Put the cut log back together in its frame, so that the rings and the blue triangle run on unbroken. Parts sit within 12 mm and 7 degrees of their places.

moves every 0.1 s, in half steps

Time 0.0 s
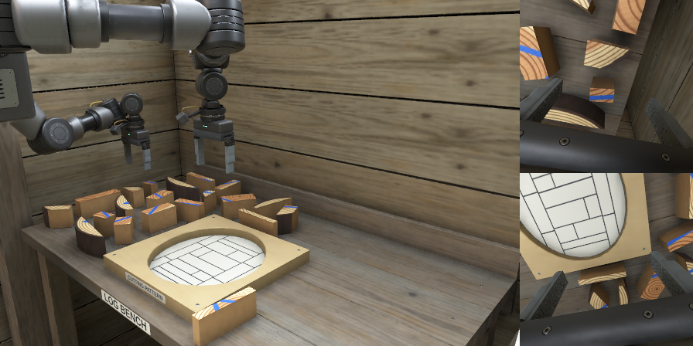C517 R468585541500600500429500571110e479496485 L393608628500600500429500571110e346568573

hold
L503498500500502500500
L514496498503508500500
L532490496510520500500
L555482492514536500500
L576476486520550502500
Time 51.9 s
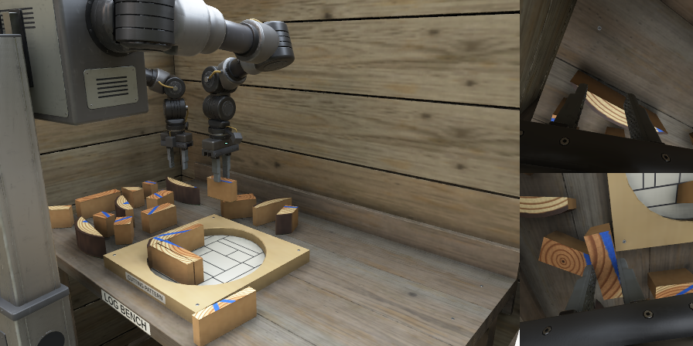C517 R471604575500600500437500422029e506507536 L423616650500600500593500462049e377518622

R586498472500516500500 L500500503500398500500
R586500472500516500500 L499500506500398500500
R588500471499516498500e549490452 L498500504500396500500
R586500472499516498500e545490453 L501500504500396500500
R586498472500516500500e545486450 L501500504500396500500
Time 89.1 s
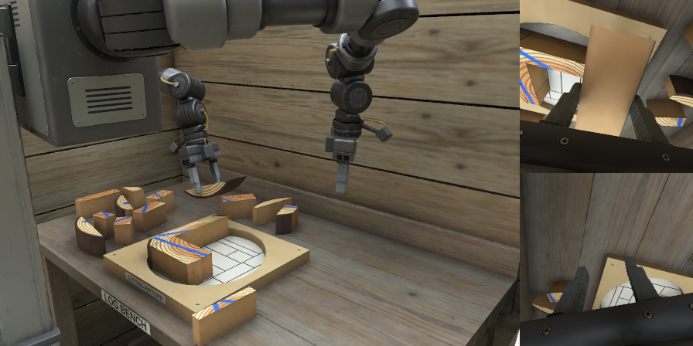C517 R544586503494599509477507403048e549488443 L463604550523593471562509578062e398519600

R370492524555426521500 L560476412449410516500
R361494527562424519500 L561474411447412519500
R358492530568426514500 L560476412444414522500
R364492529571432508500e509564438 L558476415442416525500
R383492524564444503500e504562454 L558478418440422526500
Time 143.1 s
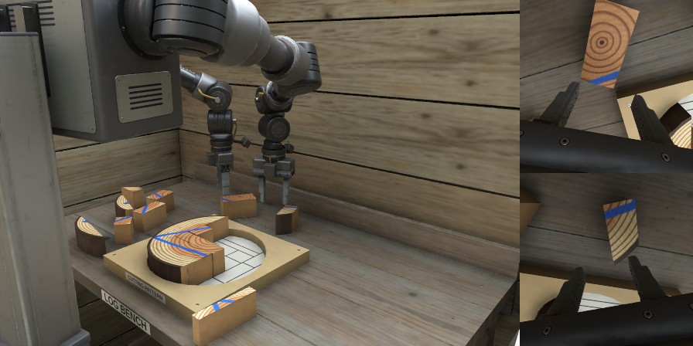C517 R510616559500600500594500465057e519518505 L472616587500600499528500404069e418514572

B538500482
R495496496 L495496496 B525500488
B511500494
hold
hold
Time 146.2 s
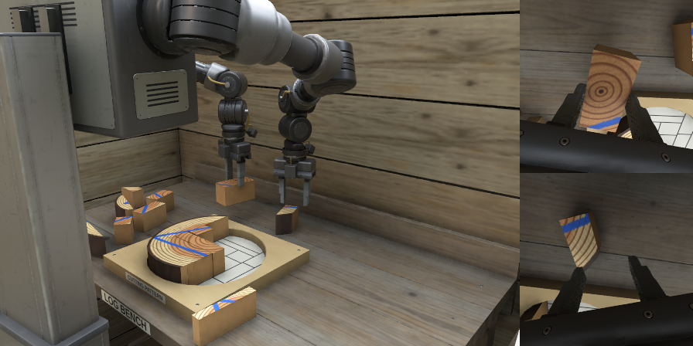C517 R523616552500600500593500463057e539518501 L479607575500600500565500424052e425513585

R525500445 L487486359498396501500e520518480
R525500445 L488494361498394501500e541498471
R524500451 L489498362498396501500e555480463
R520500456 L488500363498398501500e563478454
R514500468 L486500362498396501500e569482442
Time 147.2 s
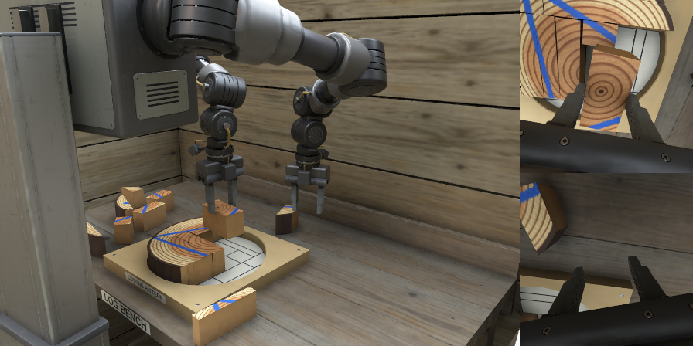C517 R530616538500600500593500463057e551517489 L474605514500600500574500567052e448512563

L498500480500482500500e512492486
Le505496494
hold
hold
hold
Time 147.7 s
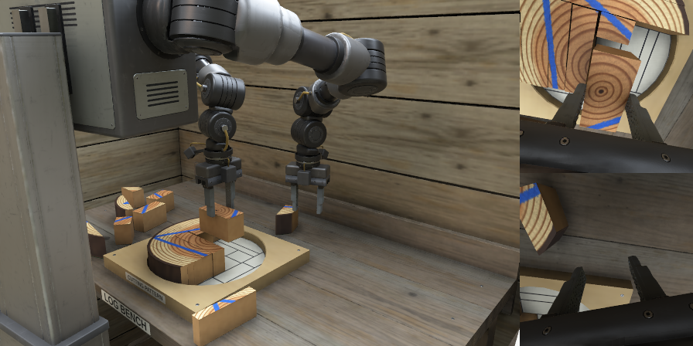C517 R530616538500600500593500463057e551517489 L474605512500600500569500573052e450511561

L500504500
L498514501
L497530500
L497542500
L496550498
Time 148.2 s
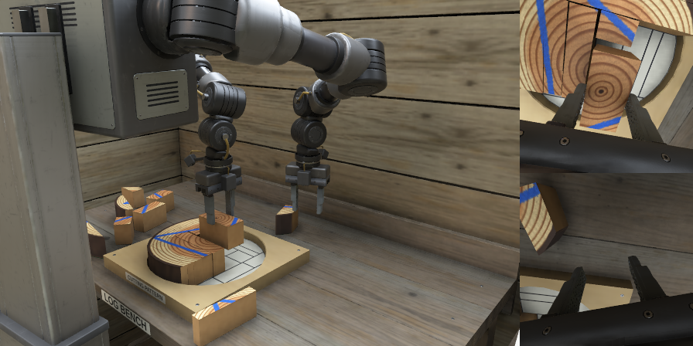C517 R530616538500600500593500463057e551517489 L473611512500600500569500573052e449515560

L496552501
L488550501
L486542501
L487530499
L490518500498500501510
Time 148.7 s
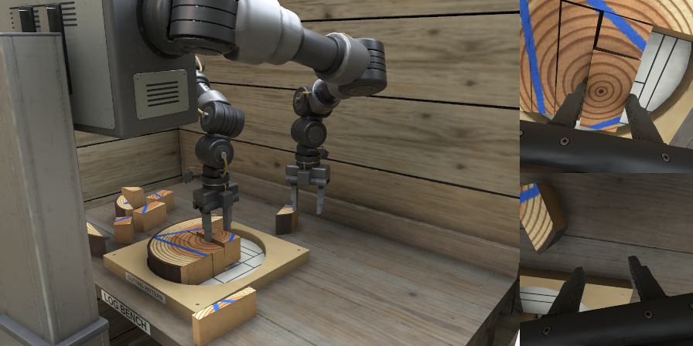C517 R530616538500600500593500463057e551517489 L471621512500600500569500573052e447523559

L496508501498500501505
hold
hold
R500500500
hold
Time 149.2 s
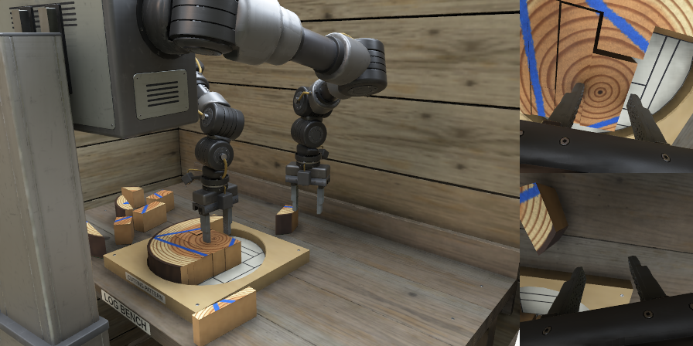C517 R530616538500600500593500463057e551517489 L471622512499600500569501573057e446524559

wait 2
L499498498
R498500501 L500490500
R496500505 L498478504500502497500e503478508
R494500512 L486468522499508498500
R490498520 L471466545500518500504
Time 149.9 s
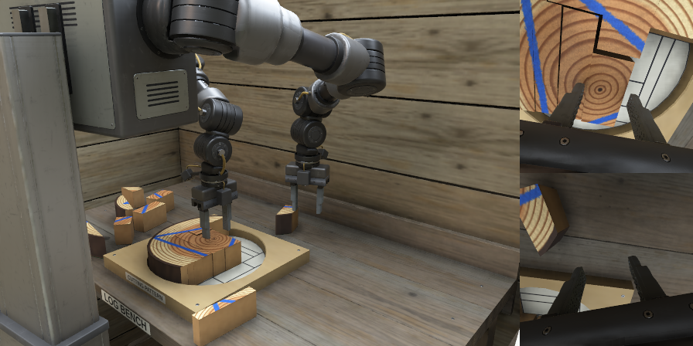C517 R530616539500600500593500463057e550517490 L470619513500600500570500571057e446521561

R487500529 L451476582500532500500
R484500536 L435490608500544500500
R484500536 L423498629500550500500e409464603
R483500535 L420500632500552500500e401462596
R483498535 L420500632500552500500e392462590
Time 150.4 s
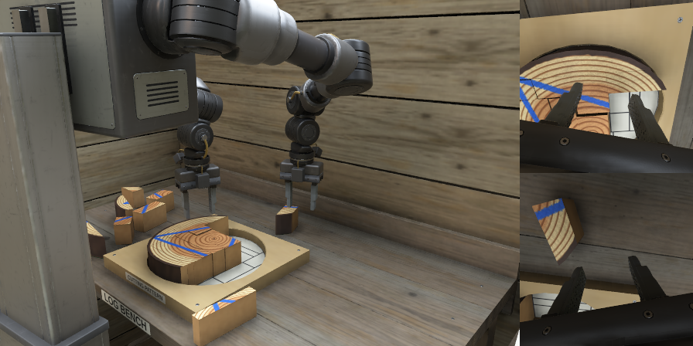C517 R526616546500600500593500463057e545518496 L455616537500600500590500544061e430512581

R485498533 L420500629500554500500e374474586
R486498532 L420500629501554502500e366486574
R485500533 L420500632501554502500e355492565
R483500535 L418500633500554500500e359490550
R483500535 L420500632500554500500e362492538
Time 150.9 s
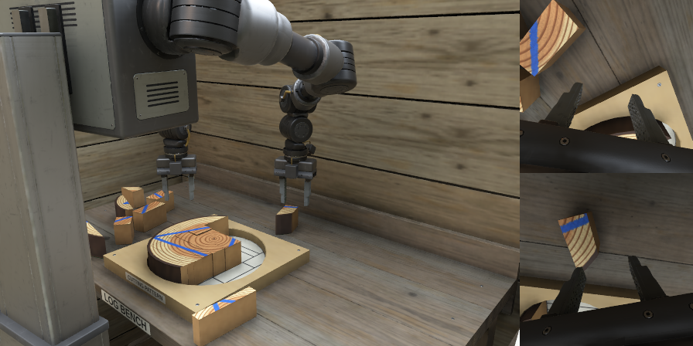C517 R523616553500600500593500463057e537518503 L438616565500600500600500507061e398508598

R485500533 L422500631500554500500e371490527
R486500532 L423500629500552500500e386490516
R487500529 L428500619500548500500e400494508
R487500527 L437498604502542499500e424494503
R491500519 L457500570503530500500e454496501
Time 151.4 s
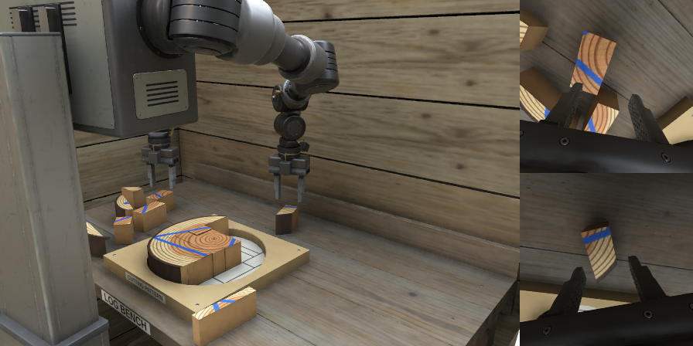C517 R519616562500600500593500463057e529518509 L418616597500600499593500463061e372506602

R495500511 L476498542503518500500
L493500515500508500500
hold
L502500499
hold
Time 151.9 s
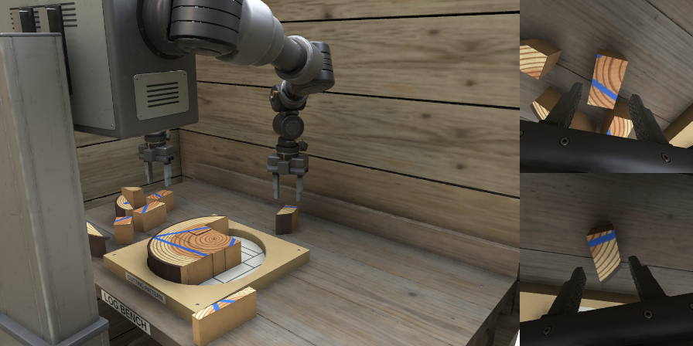C517 R518616563500600500593500463057e527519510 L415616603500600500590500456061e369506602

hold
L500502500
L502508499501500502500
L502522499
L499534498
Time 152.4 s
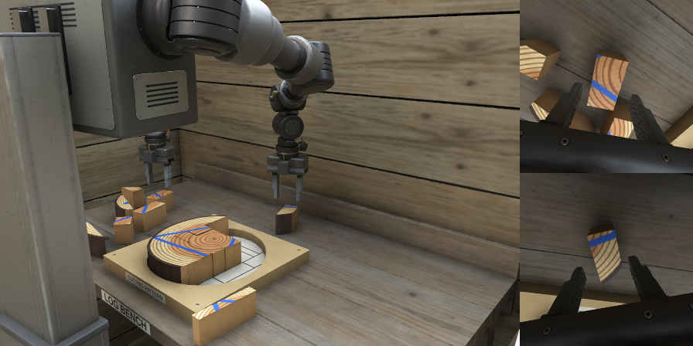C517 R518616563500600500593500463057e527519510 L416617603500600500590500456061e370507602

L497542500
L500542500
L500532500
L502518499500500500477
hold
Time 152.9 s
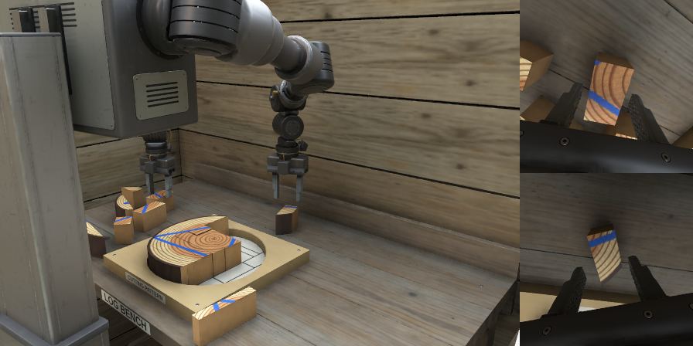C517 R518616563500600500593500463057e527519510 L415626603499600500590501456056e372513601

hold
hold
hold
L500492500
L500480500500500500490
L500452500
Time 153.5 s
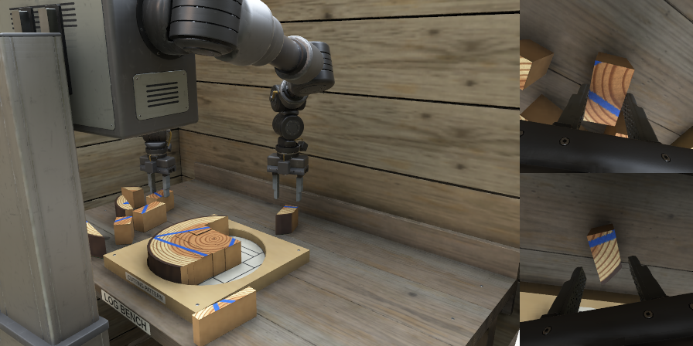C517 R518616563500600500593500463057e527519510 L415625603499600500590501456044e372512601

L500424497500502500500
L509408489500510500500
L520410473500520500500e500436507
L543434444500538500500e538454505
L563462420500556500500e567476501
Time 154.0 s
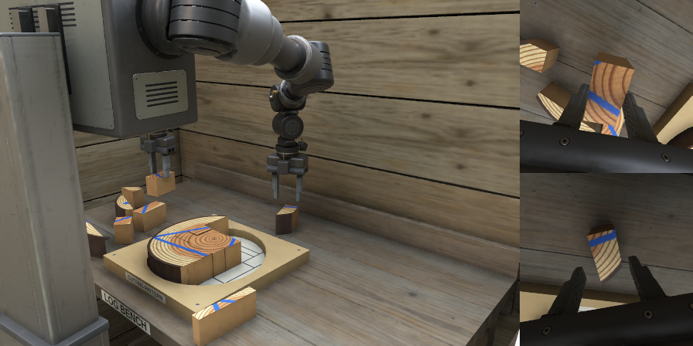C517 R518616563500600500593500463057e527519510 L419606598500600501583500445044e371500602

L579486401498570501500e595496495
L588494392500578500500e611502489
R502500499 L588500387500580500500e622506481
L587500388499580498500e625506471
L587500388497580500500
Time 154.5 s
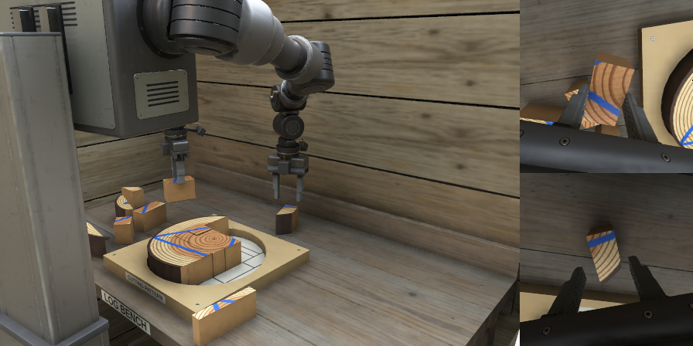C517 R518616563500600500593500463057e527518510 L439605574500600501536501407044e397500599

L585500389500580500500
L586498391500580500500
L588498390500580500500
L588498390500580500500
L585498389499578498500e616500414
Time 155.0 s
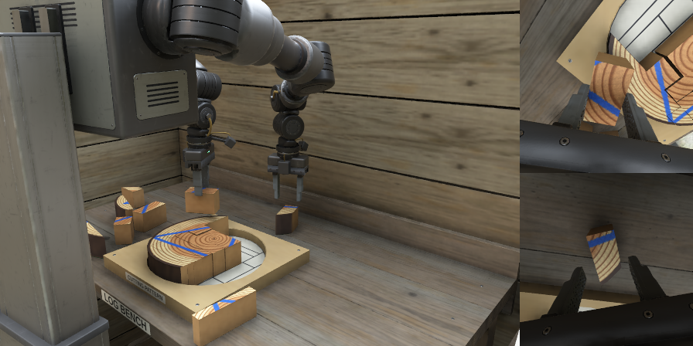C517 R518616563500600500593500463057e527518510 L457605550500600500477500403044e427501586

L579498398499572498500e603494413
L568498414499562498500
L545498440500544500500
L527498466500526500500
hold
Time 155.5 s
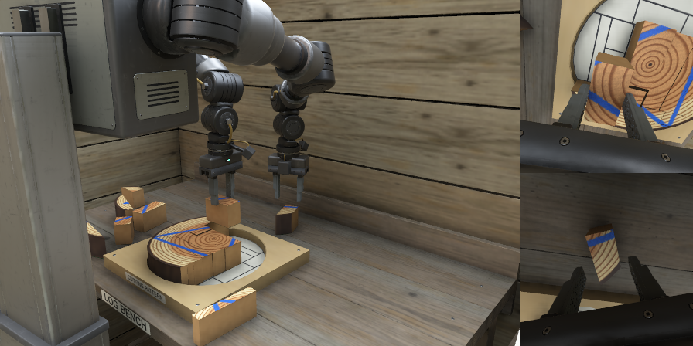C517 R518616563500600500593500463057e527518510 L474605529500600500432500427044e444500570

hold
hold
hold
hold
hold
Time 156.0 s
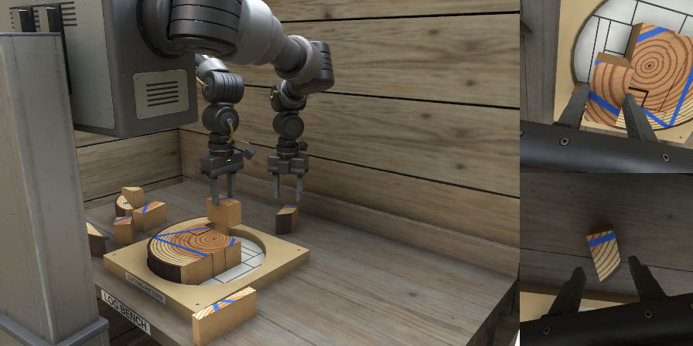C517 R518616563500600500593500463057e527518510 L474605529500600500431500427044e445500570

R500502500 L499506498
R498506501 L499514498
R498514501 L499530498e496540498
R500522500 L500542500e490558500
R500530500 L497554500
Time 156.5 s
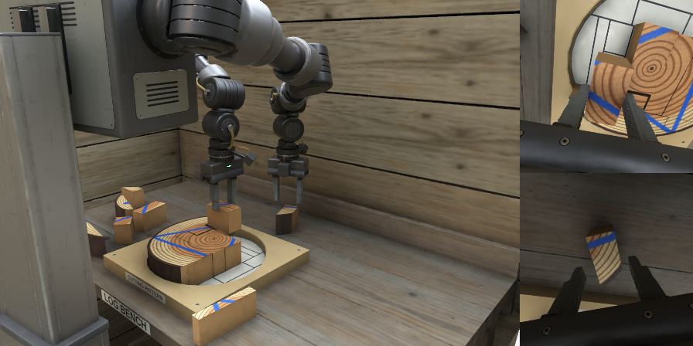C517 R518618563500600500593500463057e526520510 L474610529500600500431500427044e444507570

R500534500 L494554499
R498534501 L486550498
R500530500 L483542497
R500520500 L486530498
R499512498500500500478 L492518499500500500510
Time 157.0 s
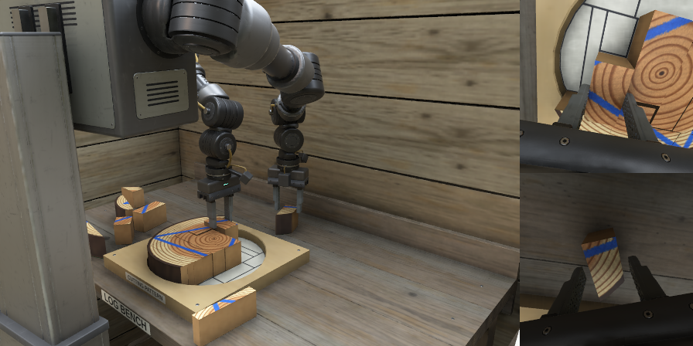C517 R518625563500600500593500463057e521525511 L472621529500600500431500427044e442516569

L496508498500500500505
hold
R500500500 L499500498
hold
hold
R500498500 L498498501
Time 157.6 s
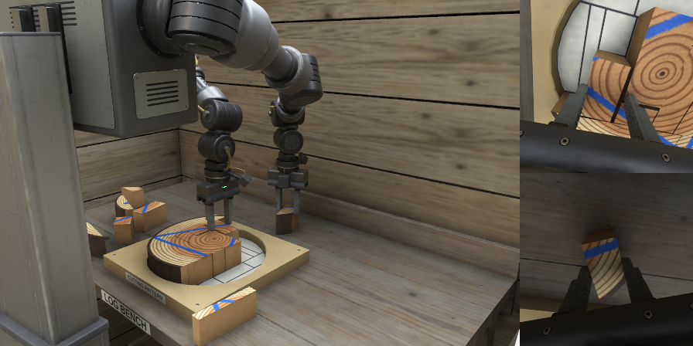C517 R518626563500600500593500463040e521525511 L471622529500600500431500427049e442517569

R500492500500500500490 L498488501
R500480500 L497478507
R500452500 L490468524
R498424501 L476466549
R497408500 L459476586
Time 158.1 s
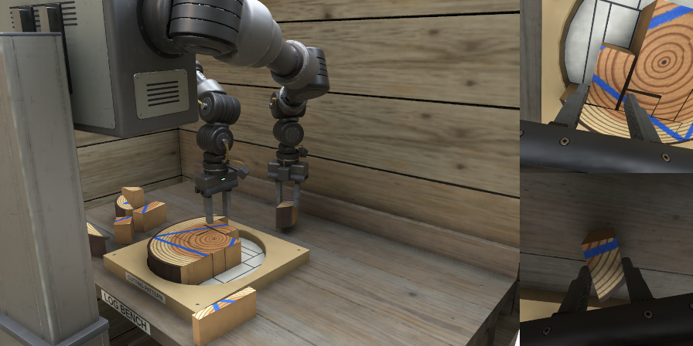C517 R518618563500600500593500462040e526520510 L469617533500600500431500427049e439512573

R494410495 L446490616
R478436476500504500500 L436498637
R457462457500506500500 L435500643
R430486427501510502500e540492474 L438500636e396482568
R411494404500514503500e534492475 L445500619e403496553
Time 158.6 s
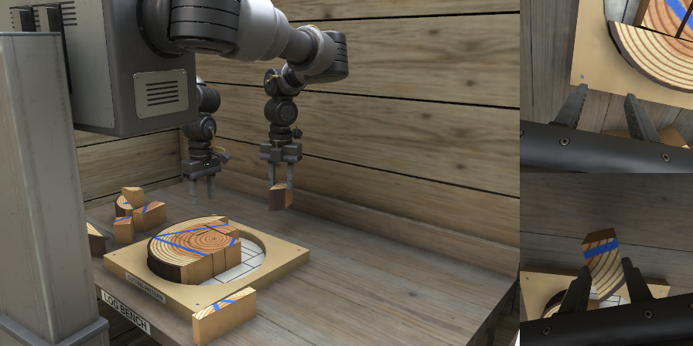C517 R511605556501600501591500459040e536512506 L455616563500600500431500427049e417507591

R396498387498516501500e521490485 L460498585e427500535
R389500380498516501500e503488500 L473498552
R387500382498516501500e489488513 L489500523
R391500384498516501500e468488528
R400500392498516501500e457496533
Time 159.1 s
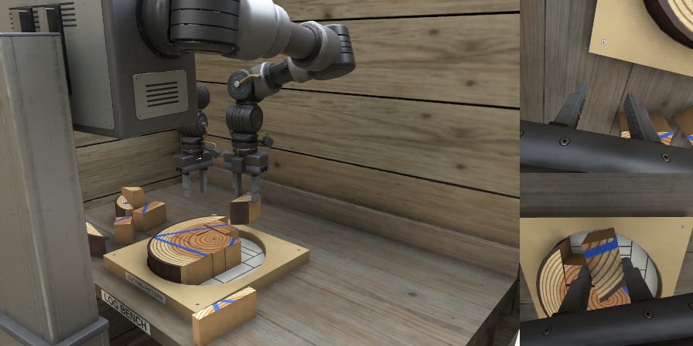C517 R487605530500600501585500448040e536510506 L449616575500600500431500427049e407507596

R412500406498514501500e452508532
R439500433e464514521
R463500463498506501500e475512513
R487500485
hold
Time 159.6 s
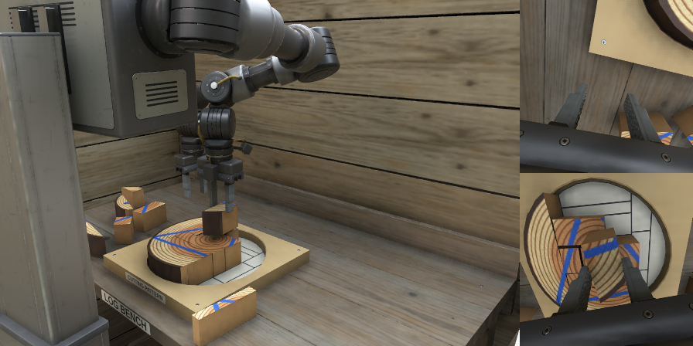C517 R474605515500600500581500441040e529512511 L449616575500600500431500427049e407507595

hold
L500498500
hold
hold
B500500501
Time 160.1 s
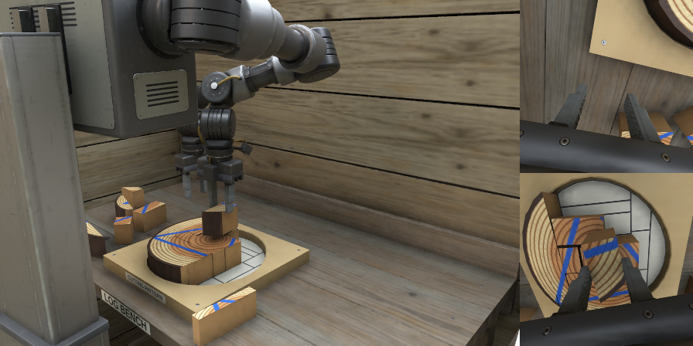C517 R474605515500600500581500441040e529512511 L449616575500600500431500427049e407507595

B498500508
B494500523
L497500500 B490500541
R493498500 B486499555
R491498501499498498500 L490498499 B483499566
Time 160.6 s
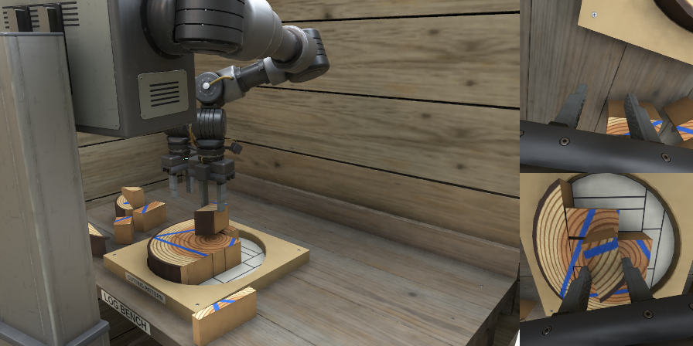C517 R468605517499600500585501448040e521512519 L439616575500600500437500422049e391507591

R493498500 B481499571
B481499573
B482499570
B484499564
B487499552
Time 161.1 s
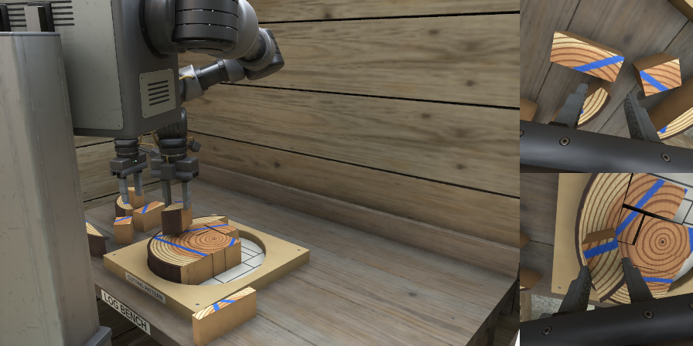C517 R444605520500600500596500474040e497512535 L400616568500600500461500408049e353507572

B490499537
R502500501 B495500520
L506500501 B498500502
R508500500500502502500 L509500502 B498500486
R506500501 B495500471
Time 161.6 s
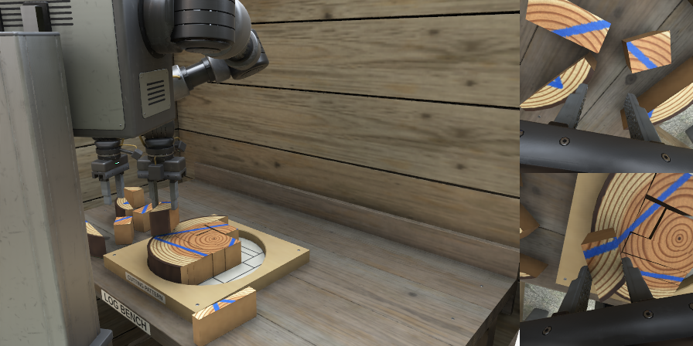C517 R438605519500600500598500479040e491512537 L392616564500600500466500406049e345507566

L504500499 B492500457
R501498496 L503498495 B489500445
B487500435
B486501428
L502500499 B485501423
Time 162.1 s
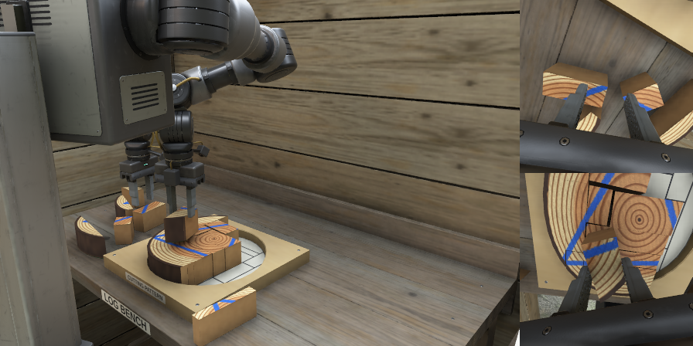C517 R452605506500600500591500459040e508512513 L416616560500600500448500415049e370507570

R502500499 B485501423
B486501426
B487501431
B488501438
B490500449
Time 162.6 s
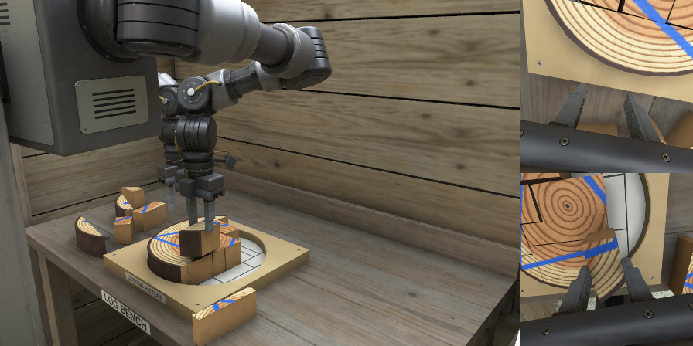C517 R465605486500600500578501437040e521512478 L444616547500600500428500431049e403507569

B492500462
L497500503 B495500477
hold
R496498504 L496500504
hold
